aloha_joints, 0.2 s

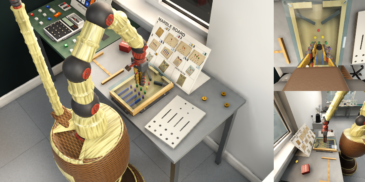R joints -10 2 38 111 1 29 13, 447 72 94, 0 1 -100, -7 -100 -1, 20. Torso joints 164. Camera -386 -840 1499, 42 48 -77, 71 -70 -5
[-0.168, 0.029, 0.665, 1.939, 0.012, 0.504, 0.225, 0.15, 0.164]

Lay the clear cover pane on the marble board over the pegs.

[-0.172, 0.041, 0.671, 1.932, -0.001, 0.493, 0.239, 0.00, 0.164]
